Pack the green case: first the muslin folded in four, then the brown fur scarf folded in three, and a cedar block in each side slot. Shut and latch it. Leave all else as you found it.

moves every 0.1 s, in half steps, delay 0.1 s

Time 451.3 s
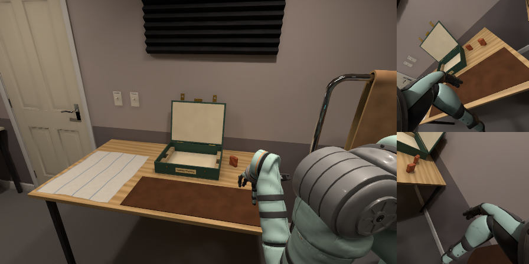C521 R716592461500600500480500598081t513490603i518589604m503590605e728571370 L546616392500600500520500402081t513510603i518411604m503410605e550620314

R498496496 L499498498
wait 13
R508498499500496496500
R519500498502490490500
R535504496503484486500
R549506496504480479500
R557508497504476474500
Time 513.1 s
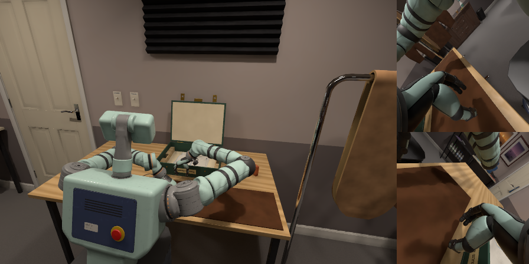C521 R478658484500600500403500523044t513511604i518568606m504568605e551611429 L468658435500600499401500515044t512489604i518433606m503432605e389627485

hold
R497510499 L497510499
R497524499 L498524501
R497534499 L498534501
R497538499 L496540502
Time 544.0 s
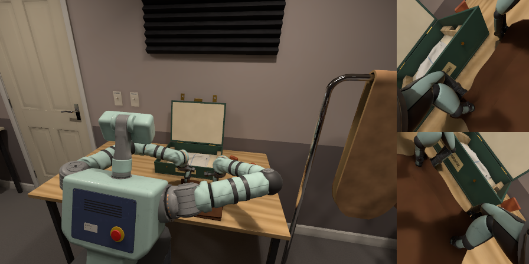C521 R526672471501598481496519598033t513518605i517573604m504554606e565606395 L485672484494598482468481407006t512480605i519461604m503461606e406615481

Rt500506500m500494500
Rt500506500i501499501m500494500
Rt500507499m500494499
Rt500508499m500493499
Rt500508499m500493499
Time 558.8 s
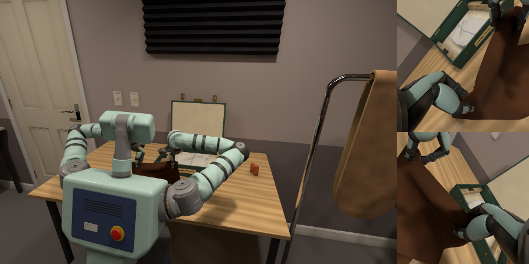C521 R467638471503599487477514596003t517534604i518554604m507545608e544596433 L421638472492593465479464409006t512480605i518462604m503462606e346593477

R504496498503500501500
hold
R501498497
hold
hold
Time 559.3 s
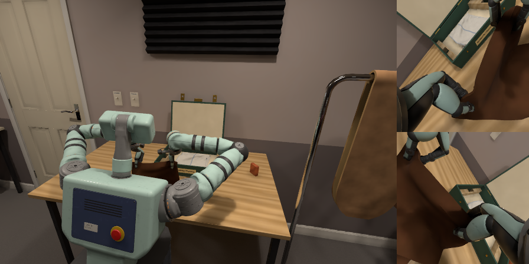C521 R467638471503599488477512597003t517534604i518554604m507545608e543597434 L421638472492593465479464409006t512480605i518462604m503462606e345594477

hold
R502496499
hold
R501498497
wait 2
R499496498
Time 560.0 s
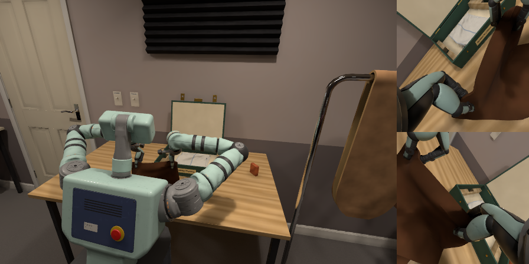C521 R467638471503599488477512597003t517534604i518554604m507545608e543597434 L420638472492593465479464409006t512480605i518462604m503462606e345594477

R494500502 L494500501498500501500
R473514518503500501500 L475514517496500502500e472528495
R453526533 L453526533496498500500e452542484
R444528542503500501500 L441530539
R440526542504500500500 L438528538502500499500
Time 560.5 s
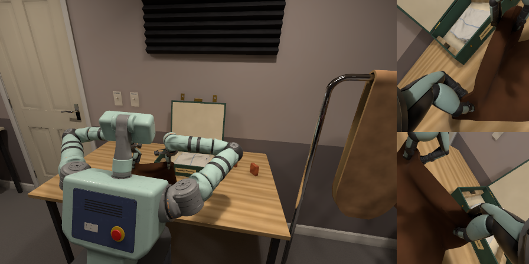C521 R460642476502599489477511597003t517534604i518554604m507545608e538600440 L414642477492592463480462410006t512480605i518462604m503462606e339599475

R441526539507500501500 L442524536504500500500
R442524538 L443522536506498499500
R442526538505500502500 L443524536508498499500
R441526541507500501500 L442524536508498499500
R441524541507500501500 L440524537507500501500
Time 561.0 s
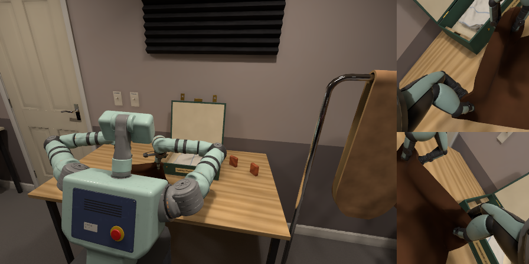C521 R443650488502600493477508597003t517534604i518554604m507545608e523606451 L397650488494594467480467408006t512480605i518462604m503462606e324604463

R443524540505500502500 L442524536506500499500
R446524541 L448522536508498499500
R452524540 L452522536508498499500
R457526543503502501500 L456524539506498499500
R460526544501502502500 L460524539506496499500
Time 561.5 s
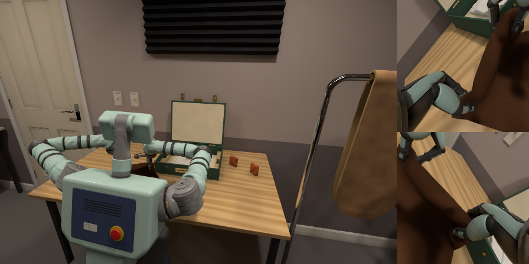C521 R428658500502600495477506597003t517534604i518554604m507545608e506613457 L382658499495596473481473406006t512480605i518462604m503461606e315604452

R462524543 L463522540506496499500
R465524544500500500500 L461522541507496501500
R465524544500502500500 L463524540509496500500
R464522542500502500500 L465522539508496499500
R466520541 L464520537506498499500
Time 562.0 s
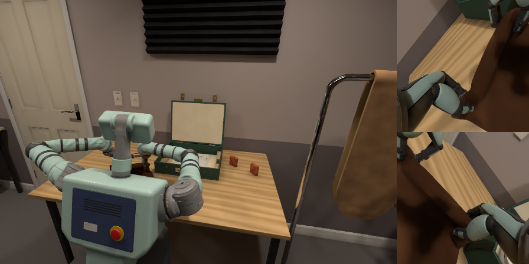C521 R417666512502600492479508597003t517534604i518554604m507545608e490618458 L371666511496598478485478404006t512479605i518461604m503461606e313605450

R468518536500500500500 L469518533506498499500
R477514527 L477514523506498499500
R487506516501502502500 L487506515
R496500506
hold
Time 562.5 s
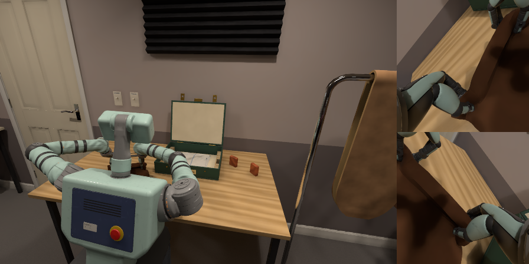C521 R410670520502600491479510597003t517534604i518554604m507545608e475621456 L364670519497598482486482403006t512479605i518461604m503461606e312607450

L501496497
hold
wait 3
R503496497
R505496496 L504496498
hold
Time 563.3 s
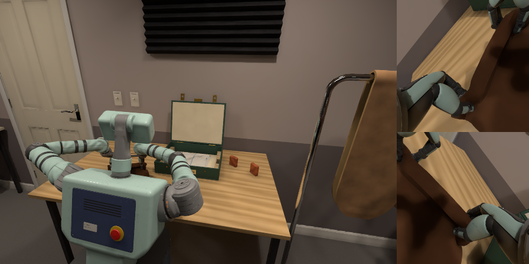C521 R410670520502600491479509597003t517534604i518554604m507545608e475621456 L364670519497598482486482403006t512479605i518461604m503461606e312607450

L503496497
R502496495
hold
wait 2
Rt498517492i499498499m497487493 Lt503476493i498511495m501506496
Rt497504497i499502500m497497496 Lt502487496i500498500m500495499
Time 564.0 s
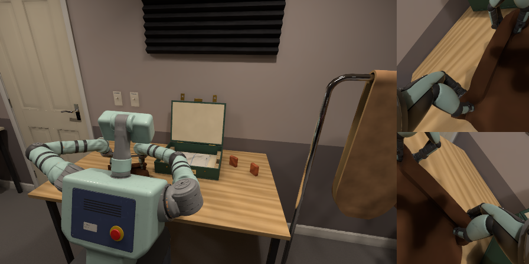C521 R411670520502600491479509597003t517534604i518554604m507545608e475621456 L364670519497598482486482403006t512479605i518461604m503461606e312607450

Rt496488500i500507501m497511497 Lt501500499i500482502m500482500
Rt496481500i500508501m498516498 Lt501506499i500476501m500480500
Rt496479501i500507501m498517498 Lt500508500i499479499m501484499
Rt498488500m499511499 Li499487498m501489499
Rt499496500i500501500m500504499 Li499496499m501495499
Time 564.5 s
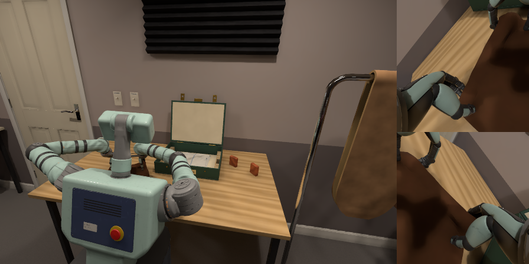C521 R411670520502600491479509597034t513516604i518563605m503561605e475621456 L364670519497598482486482403033t513484604i518437606m503440605e312607450

Rm500501500 Lt500501500m500498500
Li500501500
Rt500501500 Lt500499500
R501492497502500499500t500498500i500503500m500503500 L501492497502500499500t500502500i500498500m500497500
R501482497 L502484499
R503468497505500502500t500495500i500505500m500504500 L502468499504500500500t500505500i500496500m500495500
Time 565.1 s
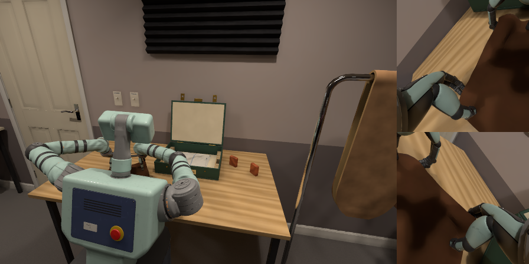C521 R411670520502600492479508597039t512514604i518565605m503565605e475621456 L364669519498598483486483403039t513486604i517435605m503435605e312607449

R505452496508502503500 L502452499508500499500m500497500
R506440489510506502500m500503500 L502438499512504497500i500497500m500497500
R507432475511512500500 L501430497514512496500
R510426458511520500500t500498500i500501500 L500426496514518496500t500502500i500498500
R511424445509528500500e518446501 L499424494514522496500
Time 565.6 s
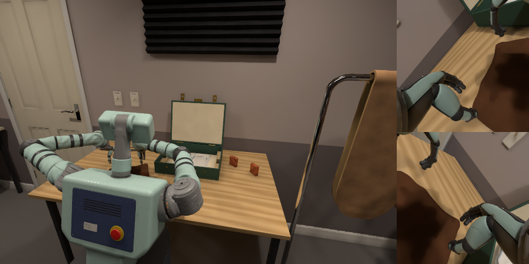C521 R412655517500600500486500599047t512510604i518569605m503570605e480615458 L365655519499600492479492402047t513490604i517431605m503430605e311601445

R512424438509534500500i500501500m500501500 L501426493514526496500m500499500
R512428438508534499500 L499428494514526496500
R510440448504528498500 L499438494511522495500
R506456465502520499500 L500456496509516496500
R504474479502512499500 L501474497506510498500
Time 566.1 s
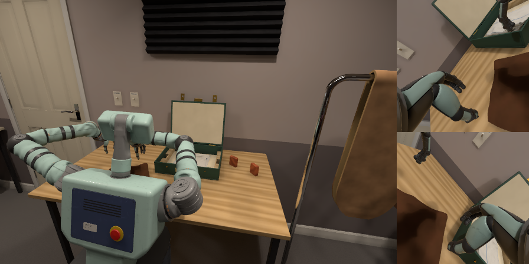C521 R415637503501600508514492599049t512508604i518570605m503570605e484599457 L364637518502600505458505409050t512492604i517430605m503430605e310591436

R504488489
hold
R501496497
hold
hold
hold
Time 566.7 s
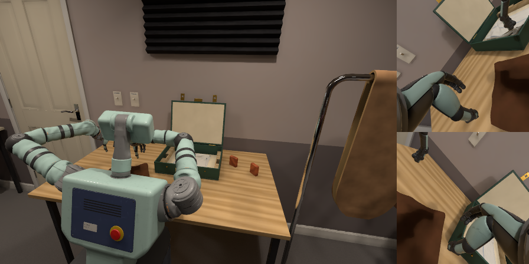C521 R415635501501600508517491598049t512508604i518570605m503570605e483595456 L365635519503600506456507411050t512492604i517430605m503429605e310590435

hold
B499501499
B496507495
B492515490
B487523484
B482531478
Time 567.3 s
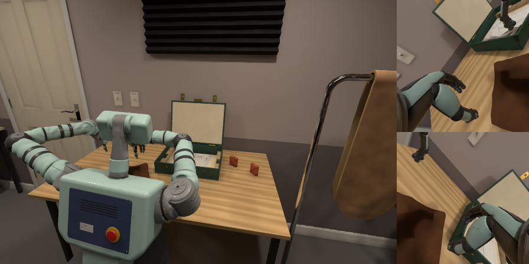C521 R413635501501600508520492598049t512508604i518570605m503570605e481595454 L364635519503600506454506412050t512492604i517430605m503429605e307589435

B478539473
B476545469
B473550466
B471554463
B469557461
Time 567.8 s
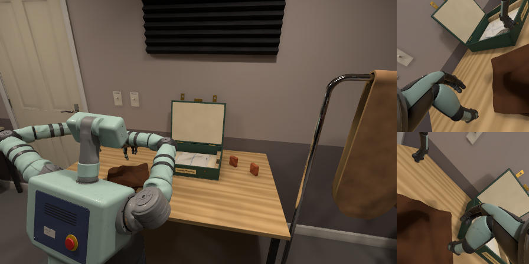C521 R402635495503600508531491595049t512508604i518570605m503570605e465595442 L354635519504600505444507417050t512492604i517430605m503429605e291589442

B468558460
B468559459
B469558460
B470556462
B472553464
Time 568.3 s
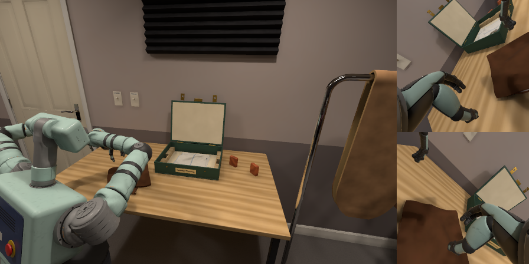C521 R386635489504600508545491589049t512508604i518570605m503570605e441595427 L342635520505600505432507427050t512492604i517430605m503429605e268590455

B474549466
B476543470
B480536475
B484529480
B488521486
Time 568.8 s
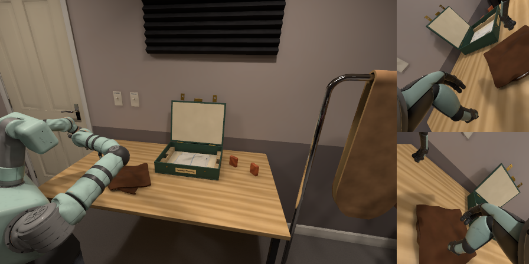C521 R373635487505600507555491583049t512508604i518570605m503570605e420595419 L334635523505600504424507436050t512492604i517430605m503429605e252590467

B493512491
B497504497
hold
hold
hold
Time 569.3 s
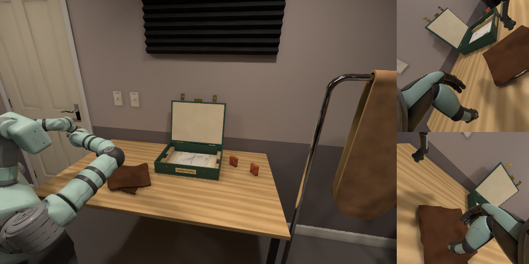C521 R372635487505600507557491582049t512508604i518570605m503570605e415595417 L333635523505600504422507437050t512492604i517430605m503429605e248590471

hold
hold
hold
hold
R511500495500502500500t501501500m500499500 L516498497500502500500t500499500m500501500
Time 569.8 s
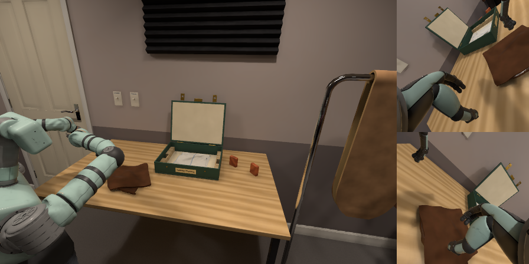C521 R371635487505600507557491582049t512508604i518570605m503570605e414595417 L333635523505600504423507437050t512492604i517430605m503429605e248590470

R524502496499506503500i500499500m500500501 L534502498499506503500i500501500m501500500
R542508497497512503500t500501500m500499500 L559508500498512505500m500501500
R557512495495516504500t500502500i500498500m500498500 L583512501498516505500
R566514495495518504500t500505500i500497500 L597514502498516505500t500495500i500503500m500502500
R569514494493518505500t500502500i500499500m500498500 L600514500498518505500t500498500i500502500m500502500
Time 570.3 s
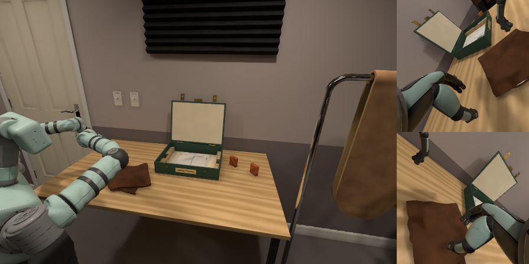C521 R382638487503600504565495576046t513510604i518569605m503569605e419596415 L348638524502600501416502445048t512491604i517431605m503430605e257601482

R568512492494518507500t500504500i500497500 L600514500498518505500t500494500i500504500m500502500
R568512492496518506500t500499500i500500501m501500500 L602512499500518504500t500499500i500501500m500502500
R569514494495520504500t500499500m500499500 L602514499500518504500t500497500i500502500
R569516494495520504500t500499500i500500501 L600516500498518505500t500501500i500500501
R567518495495518504500i500499499 L598518501498518505500
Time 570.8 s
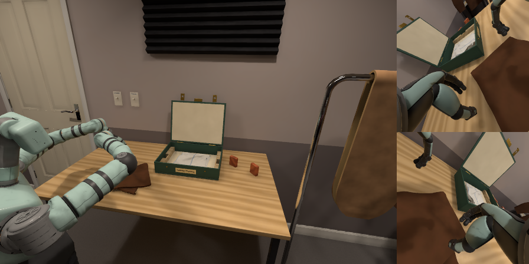C521 R401643486497600499578503563043t513512604i518567606m504568605e428599411 L376643525496600498408496460040t513486605i517434605m503433605e285614495

R565522494495516504500i500499499 L594522501500518504500i500499500
R559530494495516504500 L583530501502516504500t500501500
R552538495498514505500 L574538500502514504500
R546542495498512505500 L570544500501512502500
R543546494497512503500 L565548500501510502500
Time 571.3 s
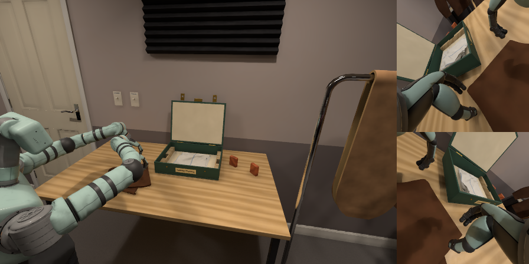C521 R417652485492600496586509551042t513512604i518566605m503567605e435604408 L400652526490599497404490476042t512488605i517433605m503433605e313619494

R537546495499512503500 L553546501502510504500
R531540495501508502500 L539542500503508501500
R517534495500504500500 L523536499502504499500
R507530495500502500500 L508530499
R499526498 L502526499
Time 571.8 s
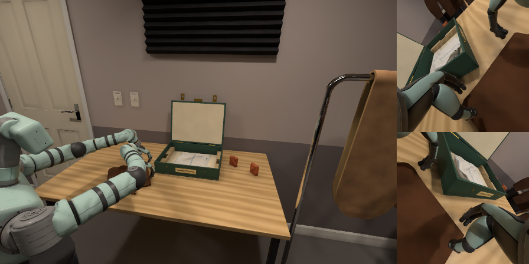C521 R425664485489599495589512544042t513512604i518566605m503567605e437612407 L412664527488599497402488483042t512488605i517433605m503433605e331623488

R499526498 L497526499
R499524498 L498524496
R498522496500500500500 L498522496
R498516496 L497516497
R499508498 L497506497
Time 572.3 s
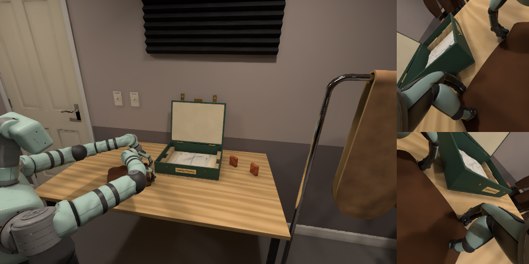C521 R425672485489599495589512544042t513512604i518566605m503567605e437616407 L412672527488599498402488483042t512488605i517433605m503433605e332627487

L498500496
Rt500501500
Ri500501501
hold
Lt501500500
hold
Ri501502500
R498502496 L498500496
R498504496t500503500i501497500m500497500 L498502496t501497500i500503500m500503500
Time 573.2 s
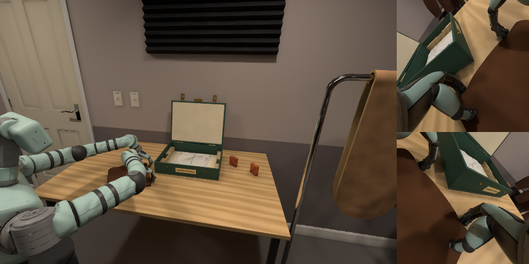C521 R425673485489599495589512544042t513512604i517566605m503567605e437617407 L412673527488599498402488483042t512488604i517433605m503433605e332628487

Rt500505500i500495500m500495500 Lt500495500i500505500m500505500
Lm500505500
Rt500505500i500495500m500495500 Lt500495500i500505500m500505500
Ri500495500m500495500 Li500505500m500505500
Rt500504500i500495500m500495500 Lt501495500i500505500m500505500
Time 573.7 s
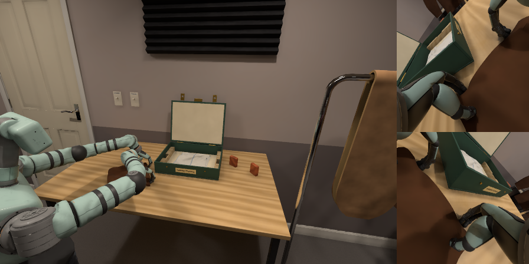C521 R425673485489599495589512544034t513515604i518561605m503562605e437617407 L412673527488599498402488483035t512486605i517437605m503439605e332628487

Rt500505500i500496500m500495500 Li500505500m500505500
Ri500496500m500495500 Lt500494500i500505500m500505500
Rt500505500i500496500m500495500 L498500496i500505500m500505500
Rt500506500i500496500m500495500 Lt500493500i500505500m500505500
Rt500506500i500496500m500495500 Lt501498500i500505500m500505500
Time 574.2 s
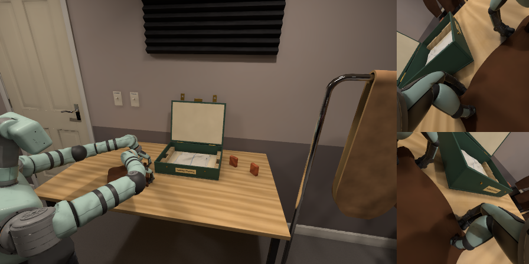C521 R425673485489599495589512544024t513517605i518554605m503554605e437617407 L412673527488599498402488483026t512484605i517445605m504447605e332628487

Rt500507499i500496500m500495500 Li500505500m500505500
Rt500508499i500496500m500495500 Li500506500m500505500
Rt500503499i500496500m500494499 Li500506500m500506500
Ri500495500m500494499 Li500506500m500506500
Ri500495500m500494499 Li500507499m500506499
